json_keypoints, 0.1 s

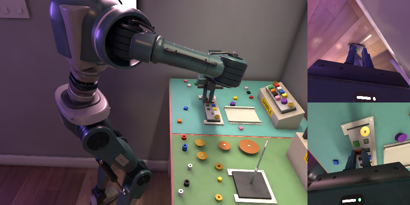R 457 -206 836, 0 0 -100, 81 -58 0, 17. L -7 320 403, -3 -1 -100, 100 1 -3, 21. Base. Camera -250 -831 1454, 45 68 -57, 84 -54 1
{"right": {"points": [457.9, -205.1, 956.2, 442.5, -194.9, 836.2, 472.2, -216.3, 836.2]}, "left": {"points": [-4.3, 321.4, 523.3, 12.9, 319.9, 402.8, -27.7, 319.7, 403.8]}, "base": [0.0, 0.0, 0.000]}

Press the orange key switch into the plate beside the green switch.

{"right": {"points": [458.9, -223.8, 971.7, 439.8, -211.1, 851.7, 477.1, -237.5, 851.7]}, "left": {"points": [-4.1, 321.2, 523.5, 13.2, 319.7, 403.1, -27.4, 319.4, 404.1]}, "base": [-0.2, 0.0, 0.000]}
